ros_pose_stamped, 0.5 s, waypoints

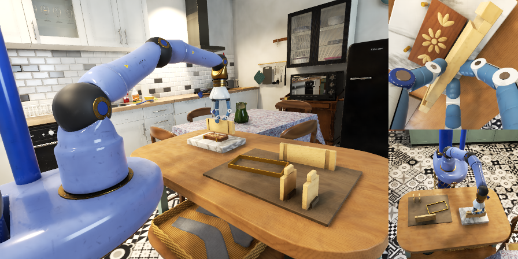R 652 138 112, -6 0 -100, 100 -1 -6, 16, tips 0 -17 149, 13 8 146, -14 8 147. Base. Camera -56 -489 299, 64 73 -23, 74 -67 -8
pose: {position: {x: 0.6520, y: 0.1381, z: 0.1119}, orientation: {x: -0.709, y: -0.704, z: 0.022, w: 0.019}}
gripper: {position: 0.0160}
thumb: {thumb_x: 0.0000, thumb_y: -0.0168, thumb_z: 0.1492}
index: {index_x: 0.0132, index_y: 0.0081, index_z: 0.1464}
middle: {middle_x: -0.0137, middle_y: 0.0079, middle_z: 0.1465}
base: {forward: 0.0000, left: 0.0000, turn_left: 0.000}

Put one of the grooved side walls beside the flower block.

pose: {position: {x: 0.6551, y: 0.1373, z: 0.1050}, orientation: {x: -0.706, y: -0.707, z: 0.035, w: 0.034}}
gripper: {position: 0.0011}
thumb: {thumb_x: 0.0000, thumb_y: -0.0037, thumb_z: 0.1445}
index: {index_x: 0.0089, index_y: -0.0013, index_z: 0.1425}
middle: {middle_x: -0.0093, middle_y: -0.0014, middle_z: 0.1426}
base: {forward: 0.0002, left: -0.0001, turn_left: 0.000}
